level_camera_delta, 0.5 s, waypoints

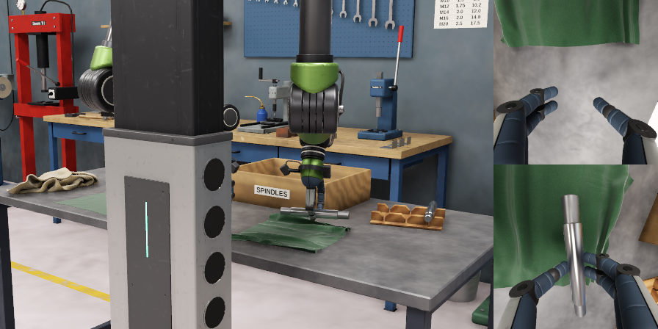R 176 397 1561, 8 97 24, 29 -25 92, 17, tips 0 -17 144, 12 18 146, -12 18 146. L -78 396 1631, 13 98 18, -58 22 -78, 52, tips 0 35 145, 12 -34 147, -12 -34 147. Base. Camera 458, 0 17 99, 100 0 0

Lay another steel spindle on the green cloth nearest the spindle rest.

R432511467491528505485t500527486i500476489m500476488 L500500500t500500500i500500500m500500500 B500500500
